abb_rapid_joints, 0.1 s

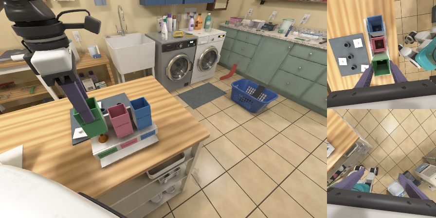R joints -15 137 43 104 -41 94 -139, 359 -256 323, 0 0 -100, 0 -100 0, 128. L joints 148 76 -117 126 119 -106 13, 298 325 227, -1 0 -100, -62 -78 0, 55. Torso joints 374. Head 23 43. Camera 146 32 468, 67 28 -68, 39 -92 0
T_ROB_R: MoveAbsJ [-14.8,137.4,43.0,104.2,-40.9,94.4,-139.1], vmax, fine, tool0;
T_ROB_R: g_MoveTo 128.0;
T_ROB_L: MoveAbsJ [148.2,75.8,-116.9,126.1,119.0,-106.3,12.9], vmax, fine, tool0;
T_ROB_L: g_MoveTo 55.0;
Set_torso [373.9];
Set_head [22.8,43.1];

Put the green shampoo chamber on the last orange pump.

T_ROB_L: MoveAbsJ [147.0,76.7,-117.3,127.4,117.5,-105.2,12.9], vmax, fine, tool0;
T_ROB_L: g_MoveTo 44.0;
Set_head [22.9,43.1];
